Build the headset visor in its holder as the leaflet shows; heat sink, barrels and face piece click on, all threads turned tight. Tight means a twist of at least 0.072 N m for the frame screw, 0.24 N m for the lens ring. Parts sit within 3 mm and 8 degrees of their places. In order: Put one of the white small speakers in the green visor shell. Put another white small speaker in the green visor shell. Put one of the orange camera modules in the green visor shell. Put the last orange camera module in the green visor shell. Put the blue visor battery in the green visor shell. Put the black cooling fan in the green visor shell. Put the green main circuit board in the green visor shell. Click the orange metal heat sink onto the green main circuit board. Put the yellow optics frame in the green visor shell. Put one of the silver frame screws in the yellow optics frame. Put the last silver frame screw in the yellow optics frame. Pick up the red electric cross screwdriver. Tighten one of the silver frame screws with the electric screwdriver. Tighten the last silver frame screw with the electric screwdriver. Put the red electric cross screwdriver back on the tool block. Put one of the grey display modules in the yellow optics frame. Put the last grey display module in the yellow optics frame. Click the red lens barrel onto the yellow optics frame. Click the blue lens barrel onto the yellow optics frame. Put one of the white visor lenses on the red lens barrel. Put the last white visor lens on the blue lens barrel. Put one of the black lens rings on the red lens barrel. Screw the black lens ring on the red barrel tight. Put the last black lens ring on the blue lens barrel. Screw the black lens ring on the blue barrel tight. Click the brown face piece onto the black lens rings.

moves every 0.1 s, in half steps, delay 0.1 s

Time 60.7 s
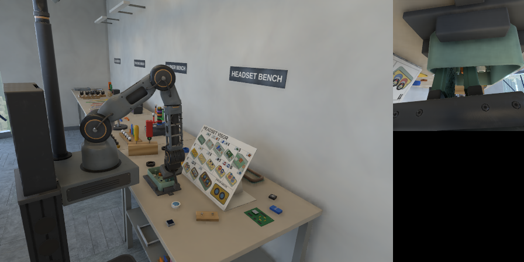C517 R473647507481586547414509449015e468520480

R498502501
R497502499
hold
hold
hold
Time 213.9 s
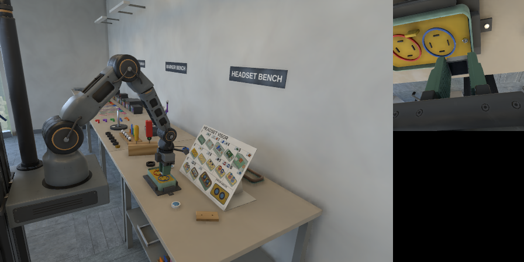C517 R469633502495600502551504414027e434512469

R494542534503500501500
R499542512
R500526500
hold
hold
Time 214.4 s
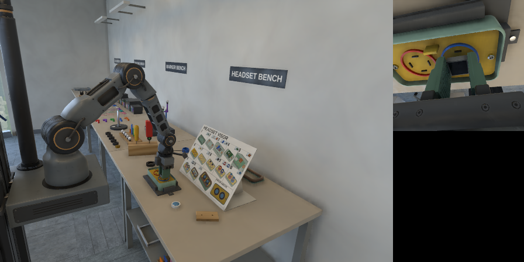C517 R467642508495600503551505414027e437519477

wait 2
R500506500
R500510500498502501500
R499510498
R499506498
R502504499
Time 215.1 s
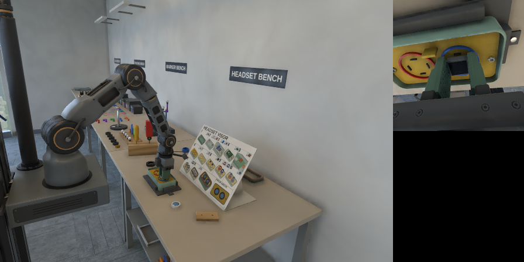C517 R467643508494600502550505414027e437520477

R502504499499500498500
R502504499500500496500
R500504500499500494500
R500504500498500492500
R500502500498500492500
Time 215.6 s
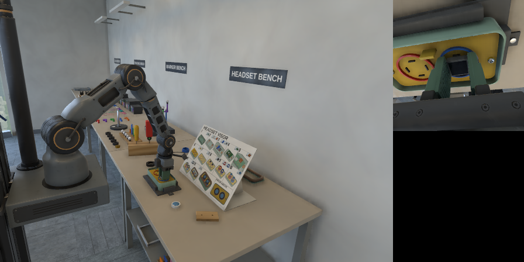C517 R468644507498600501550502413027e437520478

hold
R500500500
hold
hold
R500500500500500500510
R500500500500500500503
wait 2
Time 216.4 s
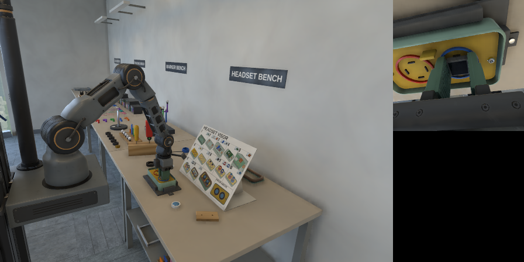C517 R468644508501600501550500413027e436520478

hold
hold
hold
R500472500
R500440500
R499412498
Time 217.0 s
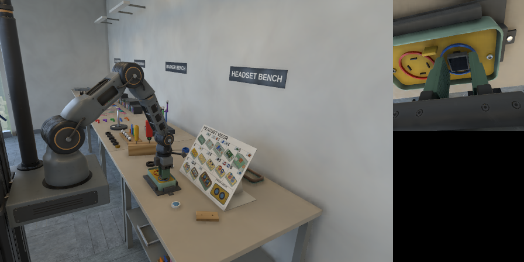C517 R468640508501600501550501413030e435519477

R499398498
R500390500
R500388500
R500388500
R502388499
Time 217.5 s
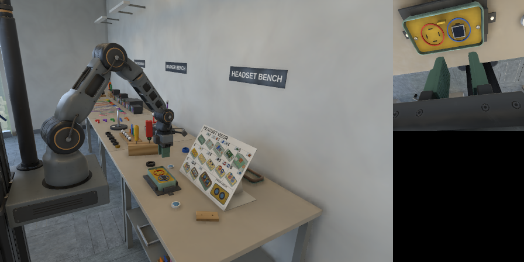C517 R467611507501600501550501413030e423503466

R502390499
R500396500
R500416500
R500440500
R503468501
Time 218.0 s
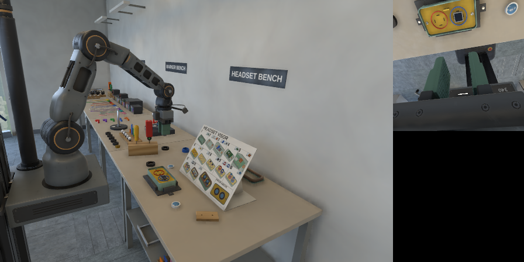C517 R467583507501600501550501414030e411494455

hold
hold
hold
hold
B506500500
B515500500
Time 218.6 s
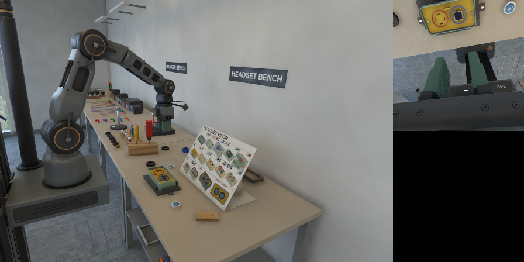C517 R468581507500600501550501414030e412494455

B526500500
B536500500
B545500499
B553500499
B559500499
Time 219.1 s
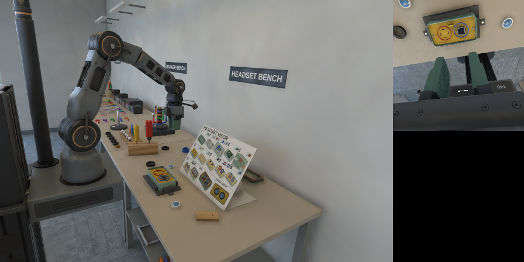C517 R484581517501600501550501413030e430494466

B563500500
B566500500
B565500500
B564500500
B562500500
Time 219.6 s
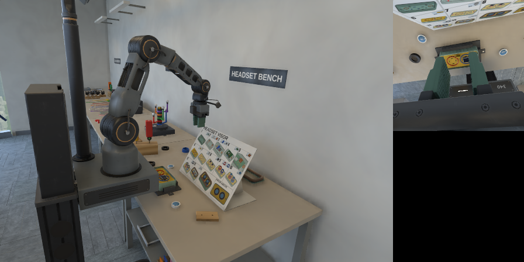C517 R514582535500600501550501413030e461494484

B556500499
B549500499
B541500500
B532500500
B522500500
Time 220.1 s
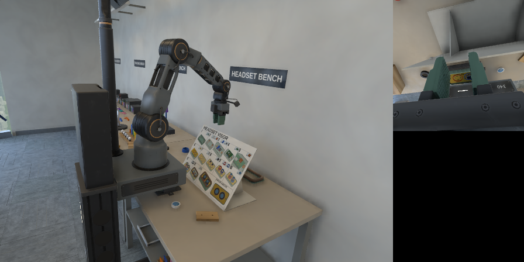C517 R538582549500600501550501413030e483494497

B511500500
hold
hold
hold
hold
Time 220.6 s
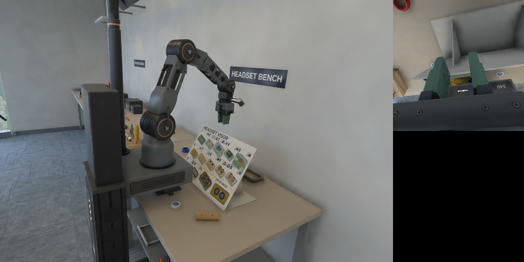C517 R542581551500600501550501413030e485494499

R498486510500500500512
R493478523
R485512553
R479556578
R475576589
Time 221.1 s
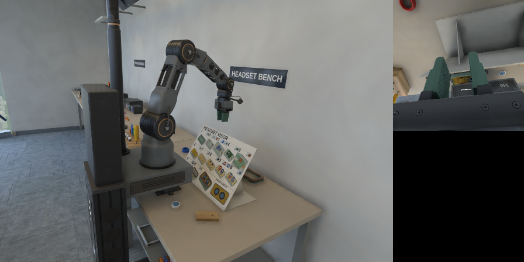C517 R539583559500600501550501413037e487497505

R475576589500498500500
R475574589
R476576591
R474578592
R474578592
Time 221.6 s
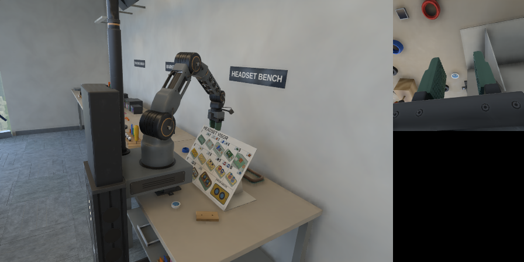C517 R532604584500600500551500414042e493511525

R476578591502498499500
R476578591
R476576591
R475576589
R479576578
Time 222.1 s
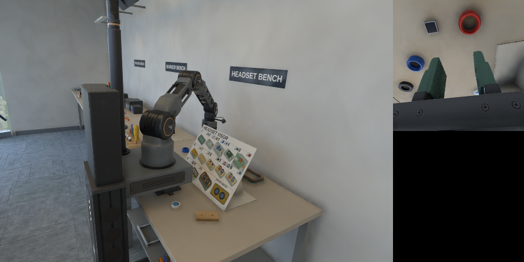C517 R525625609500600500551500414042e494534544

R484574560
R492564535
R499552512
R503528501
R502508499
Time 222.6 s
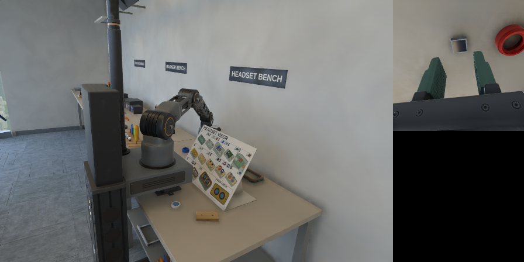C517 R522642619500600500551500414042e494551550

hold
hold
R499518498501502502500
R498536496501506502500
R498542496500506500500
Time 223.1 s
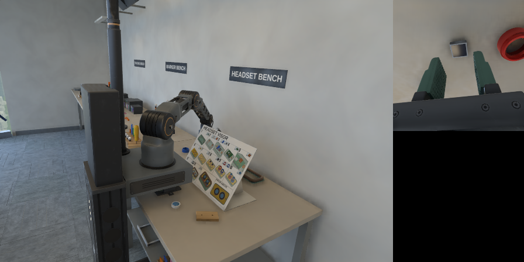C517 R522646619500600501550501413042e494553551

R499538498
R499536498
R500530500
R500516500
hold
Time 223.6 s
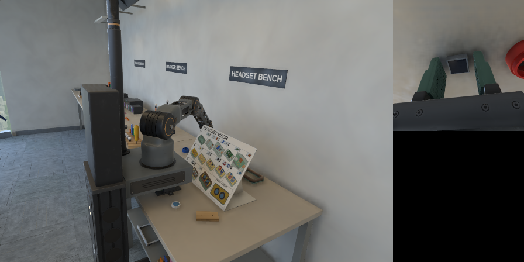C517 R522655619500600501549501413042e494560552

hold
hold
R500500500
R500500500500500500482
hold
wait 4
